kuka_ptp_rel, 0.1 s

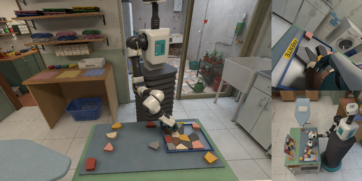R joints 10 2 103 32 -90 -51, 444 -148 69, 0 0 -100, 53 85 0, 44, tips 15 17 124, 24 75 125, 6 76 125, -10 43 56, -22 42 51. Torso joints 454. Base. Camera 904 -496 674, -82 28 -49, 35 93 -6

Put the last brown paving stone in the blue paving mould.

PTP_REL {A1 -0.10, A2 -0.01, A3 -0.44, A4 -0.01, A5 0.46, A6 -0.28}
GRIP(28.8)
